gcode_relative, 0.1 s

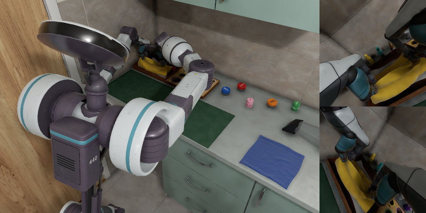R 929 163 99, 1 2 -100, 97 26 1, 0, tips 19 45 151, 30 55 152, 7 60 152. L 957 321 99, 3 6 -100, -98 21 -2, 0, tips 22 -38 152, 29 -56 152, 6 -53 151. Base. Camera -394 -490 1004, 66 35 -66, 43 -90 -5

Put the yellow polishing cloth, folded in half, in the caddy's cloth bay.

T1 G91 G1 X5.5 Y-1.6 Z-2.3
T2 G91 G1 X4.4 Y-1.1 Z-2.2
